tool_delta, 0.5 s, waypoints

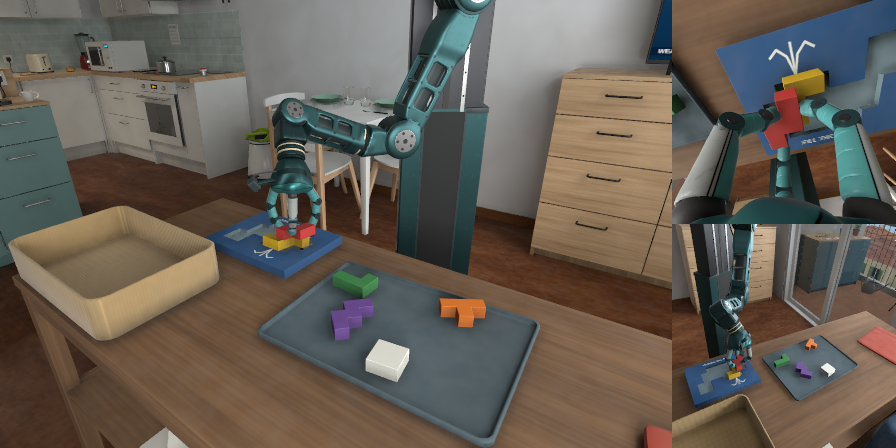R -109 403 870, -6 100 2, -14 -3 99, 47, tips 0 -12 151, 24 14 154, -48 28 153. Base. Camera 475, -1 42 91, 100 2 0

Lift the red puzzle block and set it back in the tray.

R500501496500499499485t500517491i480489491m520489497 B500500500
